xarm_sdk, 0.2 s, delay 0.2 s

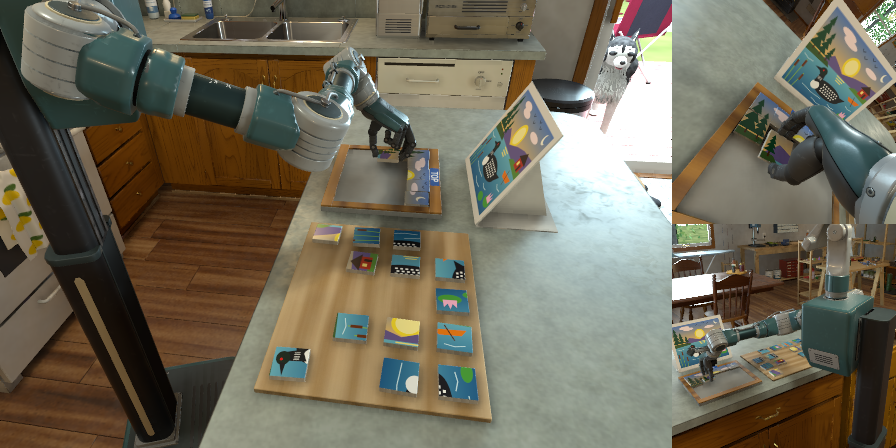R 593 91 980, -1 -1 -100, 94 -35 -1, 46, tips 16 14 124, 24 74 126, 6 74 125, -10 42 57, -22 42 52. Base. Camera 287 -835 1472, 15 80 -58, 98 -20 -2
arm.set_servo_cartesian([592.8, 91.4, 979.8, -179.5, 0.8, 69.4])
arm.set_gripper_position(403)
arm.move_thumb(15.7, 13.7, 124.4)
arm.move_index(23.8, 74.2, 125.6)
arm.move_middle(6.5, 74.4, 125.0)
arm.move_ring(-10.4, 42.2, 56.6)
arm.move_little(-22.0, 41.8, 51.7)
base.move(0.0, 0.0, 0.0)

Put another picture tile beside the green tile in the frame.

arm.set_servo_cartesian([591.4, 89.3, 972.2, -180.1, 0.8, 68.9])
arm.set_gripper_position(272)
arm.move_thumb(15.4, 22.3, 123.7)
arm.move_index(23.3, 70.3, 124.7)
arm.move_middle(6.3, 70.3, 124.0)
arm.move_ring(-10.1, 42.0, 56.6)
arm.move_little(-21.7, 41.9, 51.9)
base.move(0.1, 0.1, 0.0)
